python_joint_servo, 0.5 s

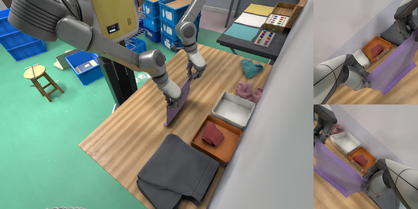R joints 105 45 -124 117 55 -39 93, 603 -71 1020, -20 -7 -98, 92 33 -21, 0, tips 18 45 133, 26 60 135, 7 61 135, -11 56 131. L joints 106 51 -125 130 51 -54 122, 554 129 1021, -21 -2 -98, -97 -13 21, 0, tips 17 -42 136, 26 -55 136, 7 -54 137, -11 -51 131. Torso joints 823. Base. Camera 955 -396 1601, -51 36 -78, 64 76 -7
right.servo_j([1.841, 0.781, -2.158, 2.046, 0.957, -0.673, 1.628])
right.gripper.move(0.000)
right.move_thumb(0.018, 0.045, 0.133)
right.move_index(0.026, 0.060, 0.135)
right.move_middle(0.007, 0.061, 0.135)
right.move_ring(-0.011, 0.056, 0.131)
left.servo_j([1.843, 0.887, -2.190, 2.262, 0.885, -0.947, 2.137])
left.gripper.move(0.000)
left.move_thumb(0.017, -0.042, 0.136)
left.move_index(0.026, -0.055, 0.136)
left.move_middle(0.007, -0.054, 0.137)
left.move_ring(-0.011, -0.051, 0.131)
torso.move(0.823)
base.move(0.000, 0.000, 0.000)

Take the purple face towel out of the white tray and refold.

right.servo_j([1.794, 0.711, -2.156, 1.892, 0.988, -0.616, 1.572])
right.move_thumb(0.019, 0.058, 0.129)
right.move_index(0.023, 0.052, 0.132)
right.move_middle(0.006, 0.056, 0.133)
right.move_ring(-0.011, 0.057, 0.131)
left.servo_j([1.780, 0.867, -2.188, 2.135, 0.854, -0.904, 2.089])
left.move_thumb(0.020, -0.064, 0.127)
left.move_index(0.022, -0.042, 0.131)
left.move_middle(0.006, -0.046, 0.133)
